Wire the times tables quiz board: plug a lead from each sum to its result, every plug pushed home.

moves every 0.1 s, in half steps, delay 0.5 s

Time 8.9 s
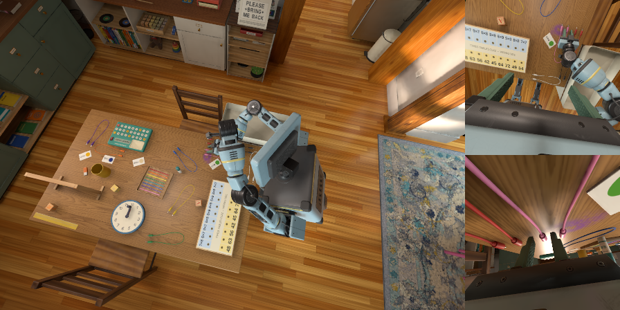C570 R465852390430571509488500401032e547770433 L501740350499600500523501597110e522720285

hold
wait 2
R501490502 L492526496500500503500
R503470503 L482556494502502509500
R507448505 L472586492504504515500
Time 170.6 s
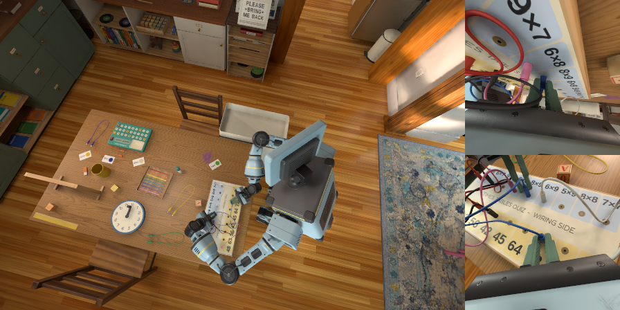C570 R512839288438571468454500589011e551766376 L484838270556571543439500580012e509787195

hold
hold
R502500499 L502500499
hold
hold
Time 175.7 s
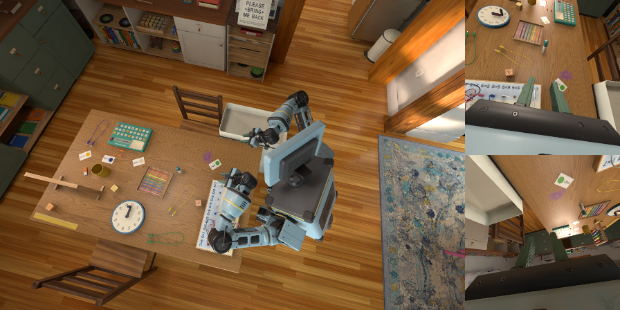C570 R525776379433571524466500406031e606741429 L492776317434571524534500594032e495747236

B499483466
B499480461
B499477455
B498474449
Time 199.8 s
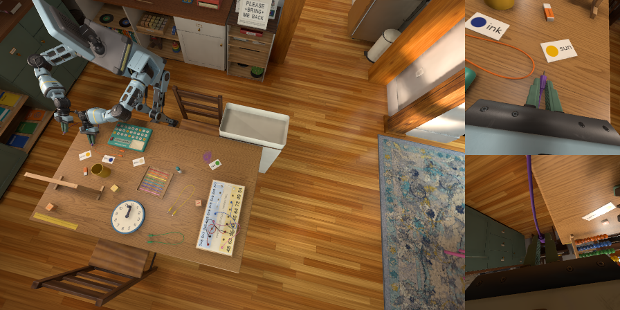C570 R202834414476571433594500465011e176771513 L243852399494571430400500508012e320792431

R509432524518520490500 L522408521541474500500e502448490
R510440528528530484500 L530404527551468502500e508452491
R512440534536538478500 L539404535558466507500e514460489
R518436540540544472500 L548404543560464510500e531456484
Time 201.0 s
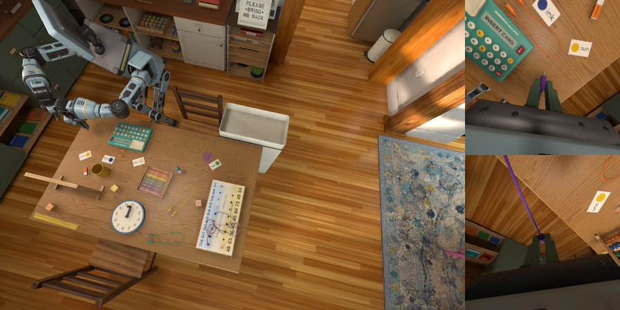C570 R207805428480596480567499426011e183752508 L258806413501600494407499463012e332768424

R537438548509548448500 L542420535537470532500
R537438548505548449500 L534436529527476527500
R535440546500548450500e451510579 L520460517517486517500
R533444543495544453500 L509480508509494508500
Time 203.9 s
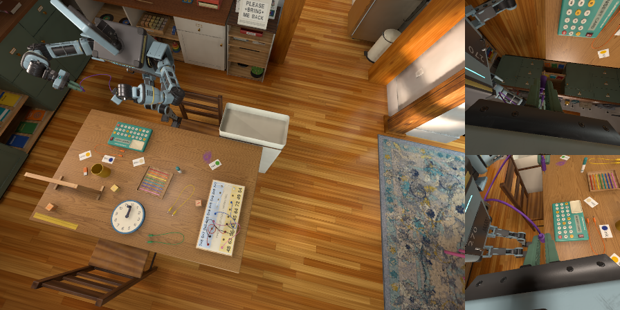C570 R272765456571571496495500400011e192754517 L328765443435571528460500408012e420770457

B450527584
B450527584
B451527583
B453527581
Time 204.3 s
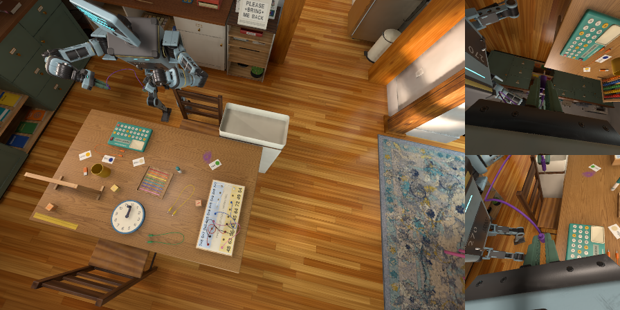C570 R313765464570571512517500401011e220754505 L370765464430571513482500402012e457770497

B454526578
B456524575
B458523571
B461522566
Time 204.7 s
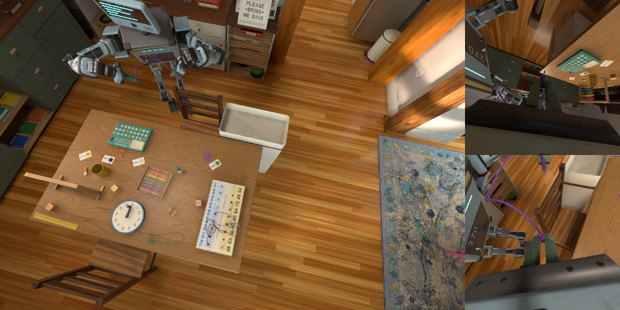C570 R349765479565571527538500408011e254754499 L405765492429571498504500400012e485770551

B465521560
B469519554
B472516548
B476514541
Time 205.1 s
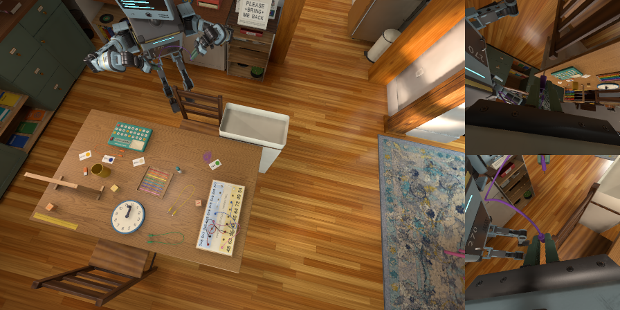C570 R387765508556571544561500421011e286754502 L438765535432571479530500405012e498770606

B481512534
B486509526
B490506517
B495504509
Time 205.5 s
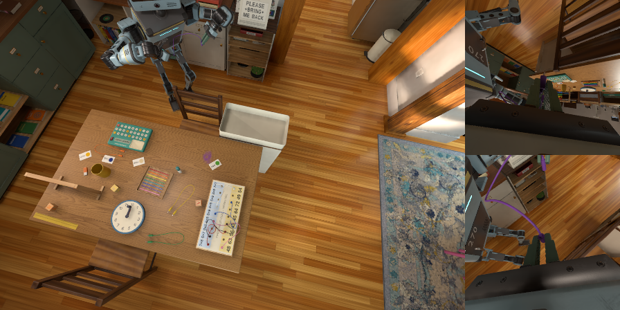C570 R408765534547571553575500434011e310754509 L453765570437571467547500412012e500770650

hold
hold
hold
hold
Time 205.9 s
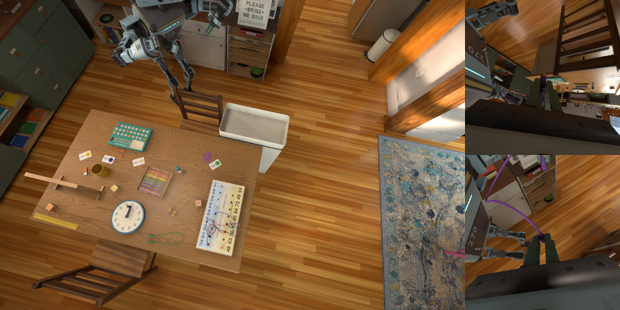C570 R418765550541571557581500442011e323754514 L459765591441571460556500417012e497770675

hold
hold
hold
hold
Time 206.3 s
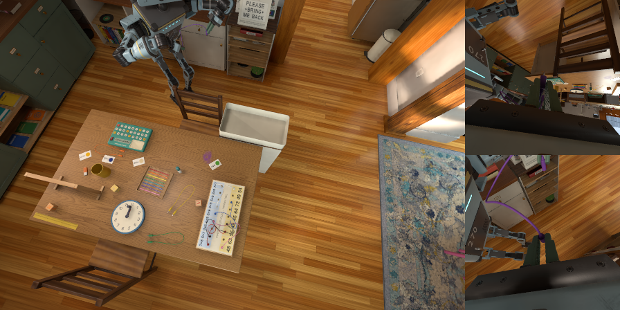C570 R419765553540571558582500443011e325754516 L459765594442571459558500418012e496770679

B502500500
B505501501
B509503502
B513504502
B517505503
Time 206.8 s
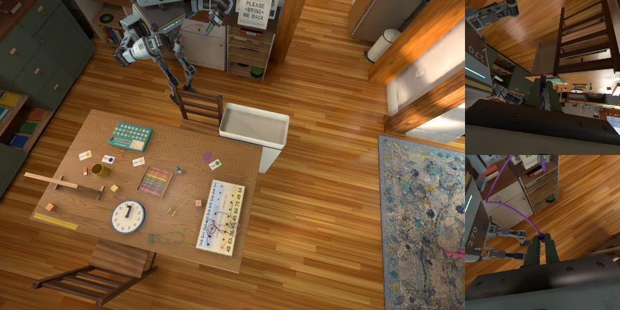C570 R419765552540571558582500443011e325754516 L459765593442571460558500418012e496770679

B521506503
B525508504
B528509505
B531509506
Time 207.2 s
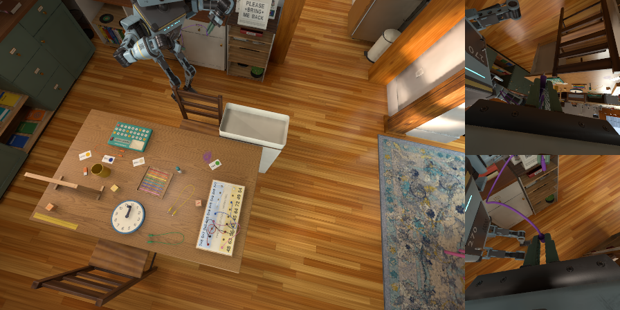C570 R420765552540571558582500443011e327754514 L460765593442571459558500418012e498770678

B534510506
B538511506
B542512507
B545514507
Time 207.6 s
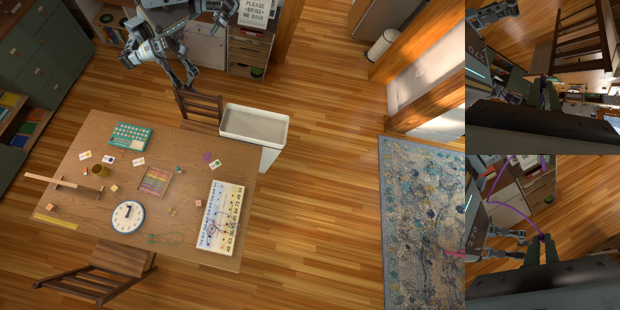C570 R430765548540571559583500444011e336754510 L470765589443571459559500419012e506770675

B547515508
B550515508
B553516509
B556517510
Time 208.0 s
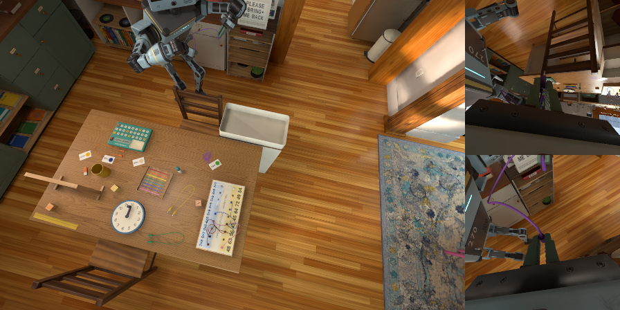C570 R445765542538571559584500446011e353754503 L484765584443571458560500420012e519770671

B558518510
B560518510
B562519510
B564520511
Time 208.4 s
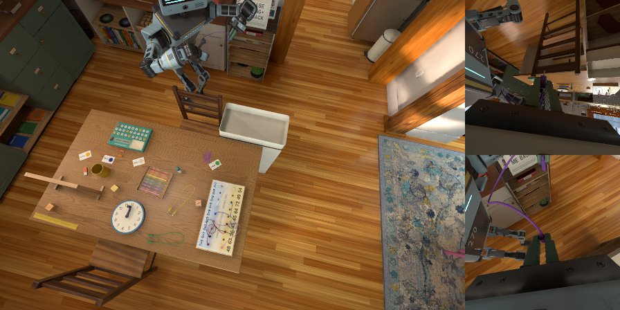C570 R464765536537571560585500447011e375754493 L502765579444571457562500421012e537770665

B566520511
B568520512
B570521512
B571522512
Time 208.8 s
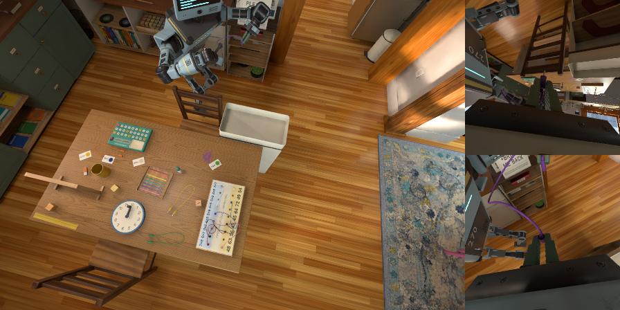C570 R494765526535571561587500450011e403754481 L530765570446571455564500423012e560770658

B571522512
B572522512
B573522512
B573523512
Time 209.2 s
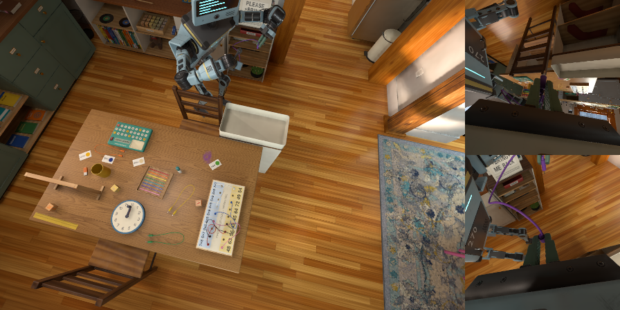C570 R524765517533571562588500453011e435754469 L559765562447571453567500425012e586770651

B573523513
B574523513
B574522513
B573522512
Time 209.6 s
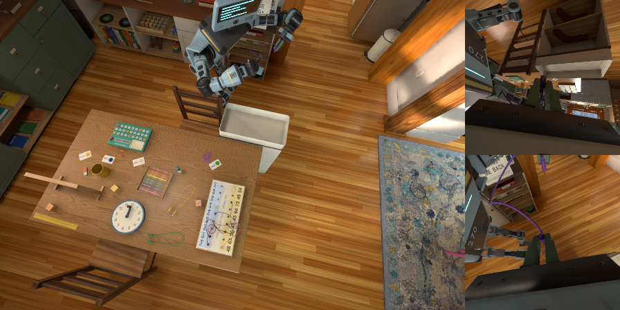C570 R558765509531571564590500456011e470754458 L591765555449571451569500428012e614770645

B572522512
B572522512
B571522512
B570522512
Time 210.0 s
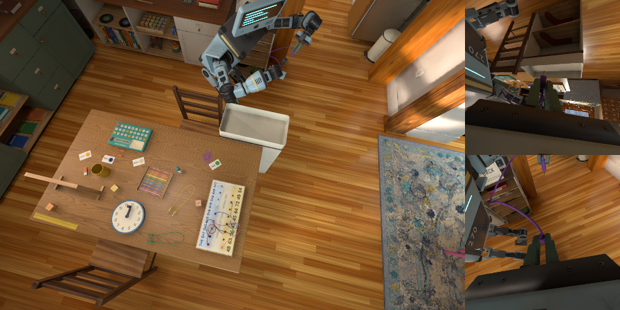C570 R593765501528571565592500460011e507754447 L624765549451571449572500431012e644770640

B569521512
B567520511
B565520511
B563519511
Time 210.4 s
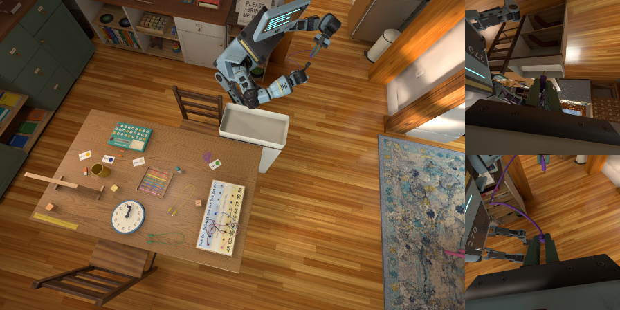C570 R627765495526571566593500463011e544754438 L657765544453571447574500433012e674770635

B561519511
B559518510
B557517509
B555516509
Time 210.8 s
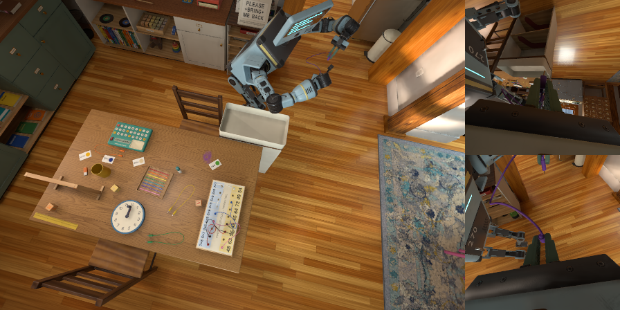C570 R661765490524571567594500467011e579754430 L689765540455571446577500436012e702770632

B552516509
B549515508
B546514508
B543513507
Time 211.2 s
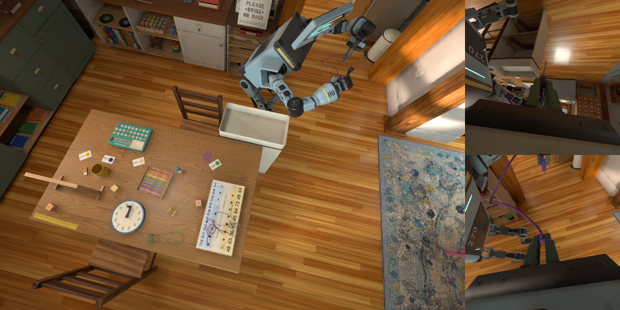C570 R690765488521571567595500470011e611754425 L717765538456571444579500438012e727770631

B539512507
B536511506
B533510506
B530509505
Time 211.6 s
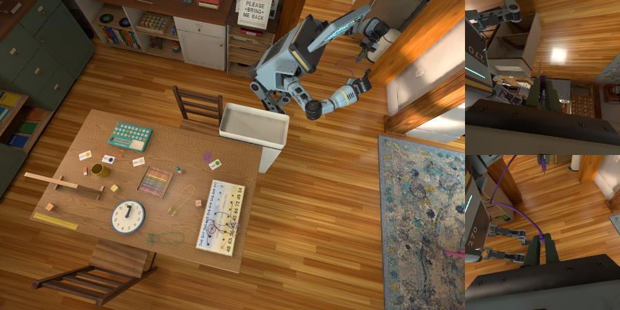C570 R716765485520571568596500472011e638754421 L741765537458571443580500441012e749770630

B526507504
B522506504
B519506503
B515505502
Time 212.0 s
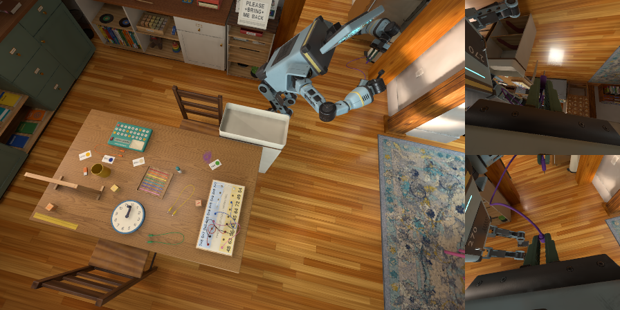C570 R735765485518571568597500474011e659754418 L759765536459571442582500442012e765770629

B511503502
B507502502
hold
hold
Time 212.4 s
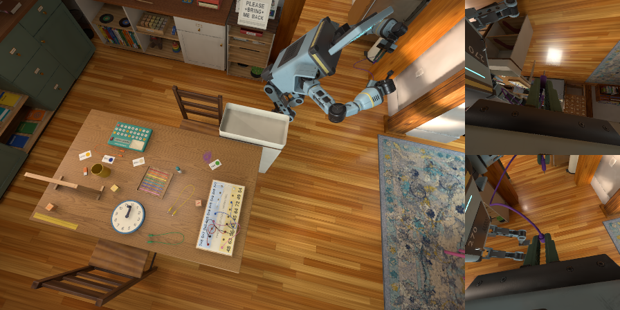C570 R748765484517571569597500475011e672754417 L771765536460571442582500443012e776770629

hold
hold
hold
hold
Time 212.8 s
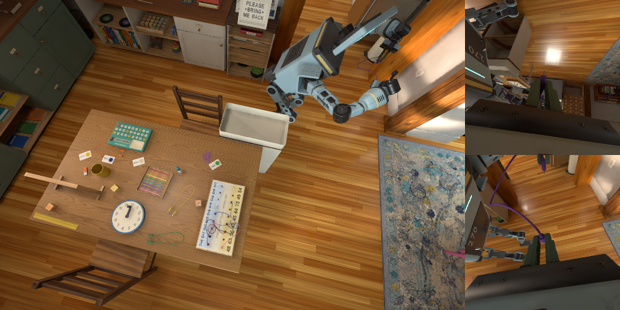C570 R754765484517571569597500476011e679754416 L777765536460571442583500444012e781770629

hold
hold
hold
B501500499
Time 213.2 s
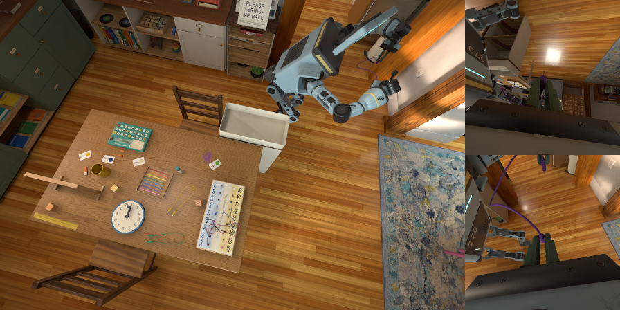C570 R754765484517571569597500476011e679754416 L777765536460571442583500444012e781770629

B505500495
B509499490
B514499485
B518498481
B523498477
B527498472
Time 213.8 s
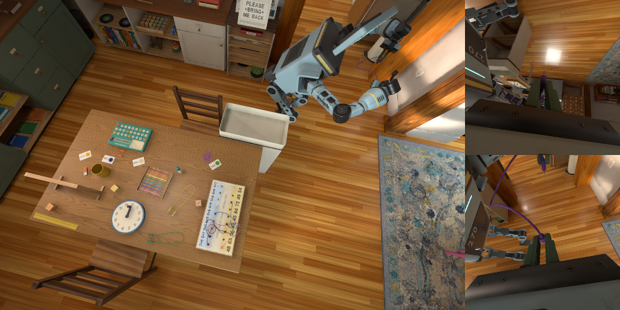C570 R754765484517571569597500476011e679754416 L777765536460571442583500444012e781770629

B531497468
B534496464
B538496460
B542496455
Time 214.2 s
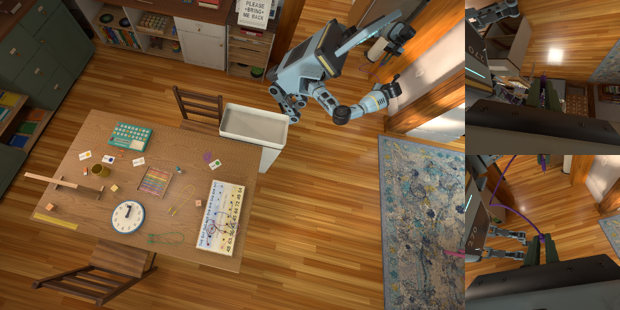C570 R756765476520571568596500471011e678754413 L781765527457571444580500440012e789770621

B546495451
B550494448
B553494445
B556493441
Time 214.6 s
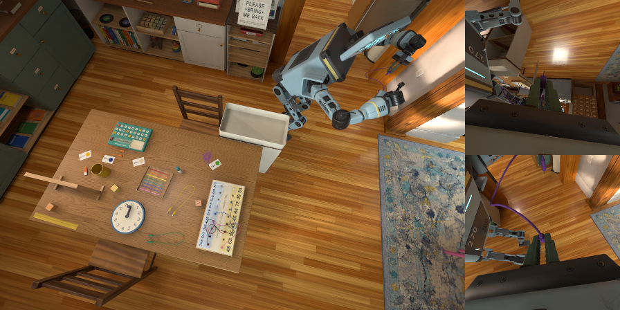C570 R759765462526571566593500463011e675754405 L789765511453571447574500433012e805770602

B558493438
B561492435
B564492433
B566492431
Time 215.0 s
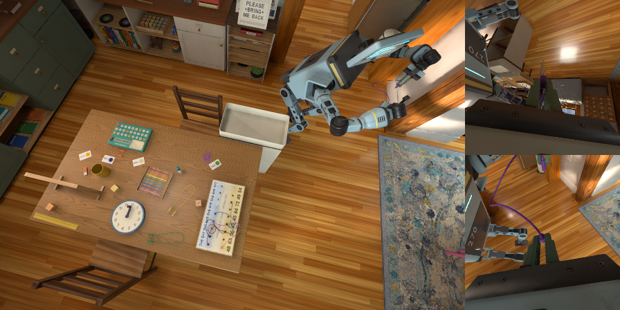C570 R761765438535571561587500450011e670754393 L797765482446571455564500423012e827770570

B568491428
B570490426
B571490424
B573490423
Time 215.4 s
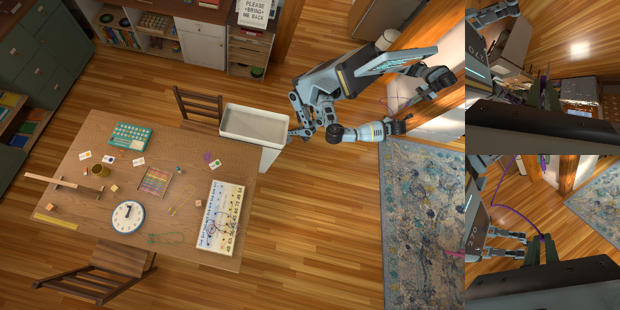C570 R757765404547571553574500433011e661754380 L802765439437571467547500412012e847770525

B574490422
B575490421
B575490421
B575489420
